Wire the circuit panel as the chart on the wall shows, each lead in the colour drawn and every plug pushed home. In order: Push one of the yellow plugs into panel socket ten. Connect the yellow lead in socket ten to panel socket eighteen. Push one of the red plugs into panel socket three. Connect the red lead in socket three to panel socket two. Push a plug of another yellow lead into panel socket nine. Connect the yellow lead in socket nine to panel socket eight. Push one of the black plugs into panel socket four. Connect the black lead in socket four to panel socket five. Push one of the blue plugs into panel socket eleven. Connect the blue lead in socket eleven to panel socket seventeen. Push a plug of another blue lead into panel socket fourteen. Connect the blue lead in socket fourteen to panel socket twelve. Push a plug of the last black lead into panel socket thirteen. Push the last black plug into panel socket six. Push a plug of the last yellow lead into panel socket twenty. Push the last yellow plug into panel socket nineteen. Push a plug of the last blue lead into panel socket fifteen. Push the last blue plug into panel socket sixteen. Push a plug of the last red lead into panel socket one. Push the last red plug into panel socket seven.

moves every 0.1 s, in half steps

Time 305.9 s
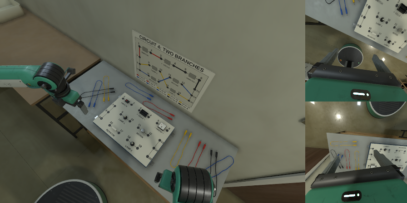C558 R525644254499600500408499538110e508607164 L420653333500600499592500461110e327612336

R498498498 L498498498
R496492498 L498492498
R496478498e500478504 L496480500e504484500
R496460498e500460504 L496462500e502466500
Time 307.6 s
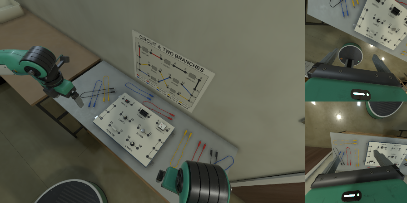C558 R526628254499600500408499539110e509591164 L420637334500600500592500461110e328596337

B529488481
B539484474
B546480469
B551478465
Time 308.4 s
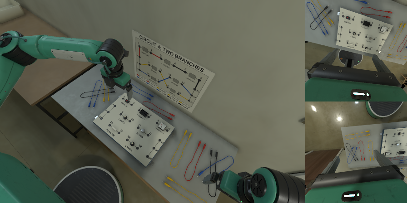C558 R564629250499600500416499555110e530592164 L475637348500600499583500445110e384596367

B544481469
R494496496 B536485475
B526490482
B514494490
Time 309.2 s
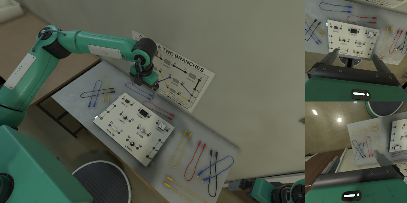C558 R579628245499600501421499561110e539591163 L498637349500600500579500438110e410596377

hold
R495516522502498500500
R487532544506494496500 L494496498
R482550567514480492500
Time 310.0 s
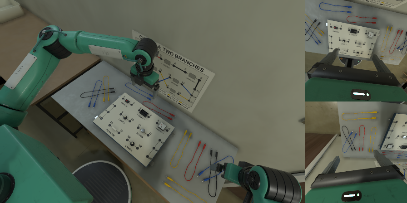C558 R576645266510597523407501537109e544600165 L499637350500600499579500438110e410596377

R482538561539458471460
R482536557539460467460
R484532555539462465476
R484528551539464463500
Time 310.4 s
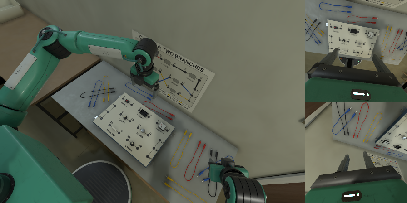C558 R574653278520583552402517511045e547624159 L499637350500600499579500438110e410596377

R484528549537464461500e492654498
R484526547535466459500e480638497
R483524543533470455500
R483524543530472453500
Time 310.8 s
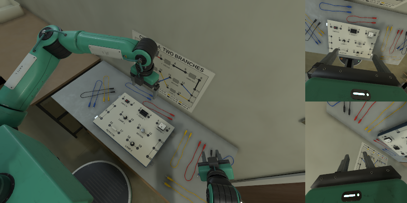C558 R571659288526560576411545495045e543654159 L499637350500600499579500438110e410596377

R483526541528474451500
R485526541524478447500
R485526541520480443500
R485526541516482441500
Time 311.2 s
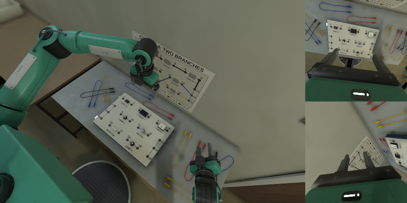C558 R569665297530534589435576492045e537670159 L499637350500600499579500438110e410596377

R485528539510484440500
R487528538504486440500
R489530538500488440500
R491532536494490440500
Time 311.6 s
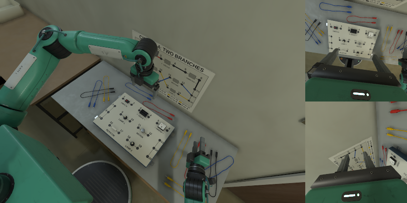C558 R567672305531517593475596491045e534679164 L499637350500600500579500438110e410596377

R493532536486490440500
R493532534480490441500
R495534532476490443500e523496531
R495534532472490445500
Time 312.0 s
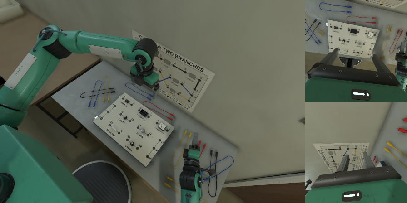C558 R566679313531516594519595477045e537681170 L499637350500600500579500438110e410596377

R497534532468488449500
R499534530464486451500
R499534528462484453500
R499536528460482455500
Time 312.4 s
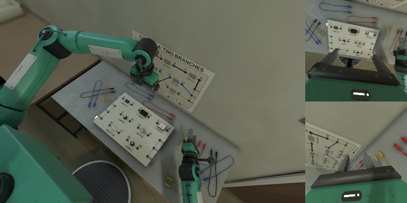C558 R566687320530528591554574460045e546673177 L499637350500600500579500438110e410596377

R499536526459482457500
R499538526457478459500e534468551
R499538526455476463500e530474555
R499540526455472467500e528476561
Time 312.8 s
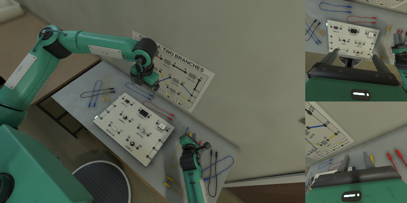C558 R567696326527547584578540452045e554665187 L499637350500600500579500438110e410596377

R499540526453470470500
R497542526455466471500
R497544526457464475500
R497544524465470483500
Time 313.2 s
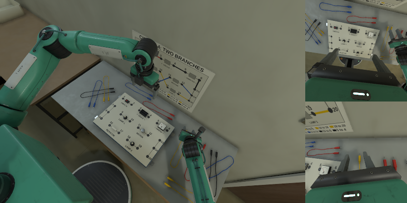C558 R567705332520568571593508465045e558661200 L499637350500600500579500438110e410596377

R497538520476480489500
R494524512488490494500
R496506502496496498500
hold
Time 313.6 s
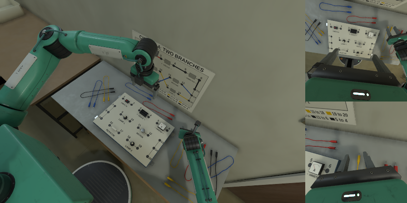C558 R566711335517574565597500474045e559662206 L499637350500600499579500438110e410596376

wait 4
R496496500
hold
hold
hold
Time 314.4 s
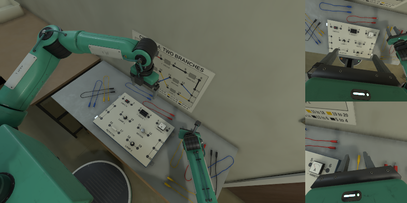C558 R566711335517574565597500474045e559661206 L499637350500600499579500438110e410596377

R498506496506508498480
R498516494510516496500
R498524492516524491500
R500524494520528491500
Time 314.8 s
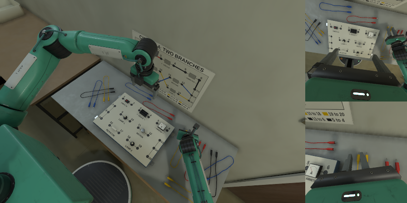C558 R566714334526569567593499465025e558665205 L499637350500600499579500438110e410596377

R498524494520526491500
R498522496518522491500
R498522498512516494500
R498524498
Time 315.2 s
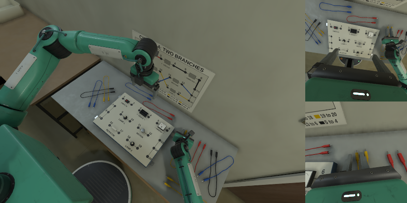C558 R567719333541560569586500450025e553675203 L499637350500600499579500438110e410596377

R498520498
R496518498
hold
R498504500500500500500
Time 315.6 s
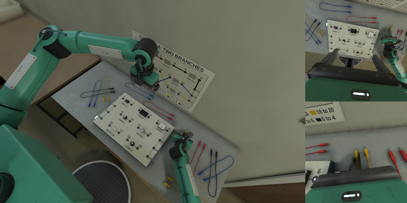C558 R567723333542559570586500449025e552677203 L499637350500600499579500438110e410596376

hold
hold
R498504500498500500476
hold
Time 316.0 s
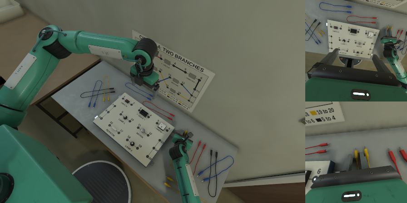C558 R567723333542558570586500449024e552677203 L499637350500600499579500438110e410596376

hold
hold
hold
hold
L498498500
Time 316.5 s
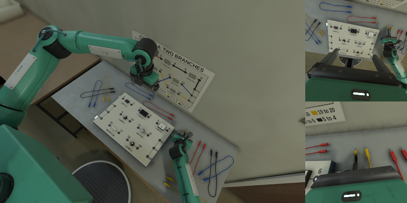C558 R566723333541558570586500449009e552677203 L499637350500600499579500438110e410596376

hold
hold
R492472500502500500500
R482438507506498504500
R473410523515494516500
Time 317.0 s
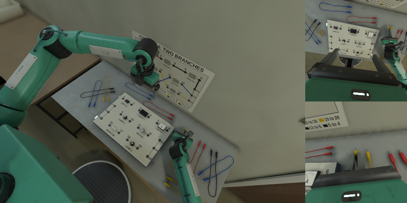C558 R564715334539557572587504450009e553675202 L499637350500600499579500438110e410596376

R467406535523490531500
R463414541528490545500
R463430541526490551500
R461442541522490557500
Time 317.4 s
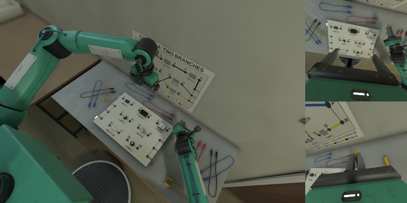C558 R557698343516552584582540460009e556670203 L499637350500600499579500438110e410596376

R457448539518490559500e509488522
R447454538512490562500
R439460534506490562500
R431468530498494560500
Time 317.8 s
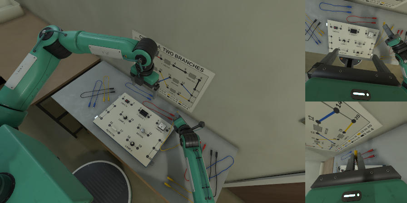C558 R546690351488546588558575469009e558667208 L499637350500600499579500438110e410596376

R421474527492496558500
R411482523484498557500
R405486519476500555500
R404494511470504551500
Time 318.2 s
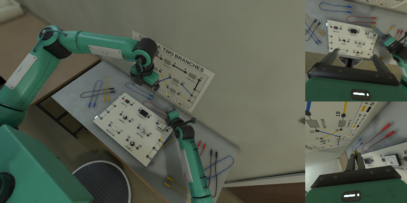C558 R528686355468548582524587458009e557669217 L499637350500600499579500438110e410596376

R404498505466508547500
R406502499461512543500
R410504497457516539500
R414510493453520536500e496492554
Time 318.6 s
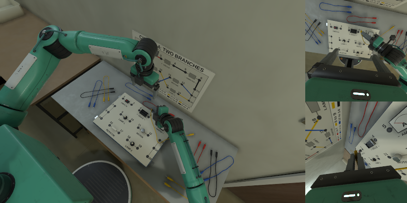C558 R509688355459559570493574433009e556670227 L499637350500600499579500438110e410596376

R418514489453522534500e494492554
R419514485453524532500
R421516483453526530500
R427520482451528526500
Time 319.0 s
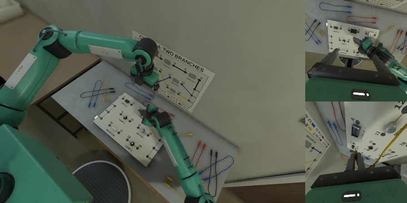C558 R493691352455571555465543417009e555669237 L499637350500600499579500438110e410596376

R429524480451530526500
R433528480451532524500
R437536480455532522500
R449542484466524513500
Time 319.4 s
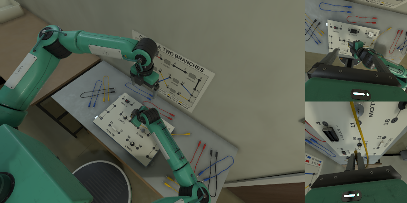C558 R480698349454579540442507419009e551672247 L499637350500600499579500438110e410596376

R465544485478514507500
R482528491488506502500
R492510496496502500500
hold
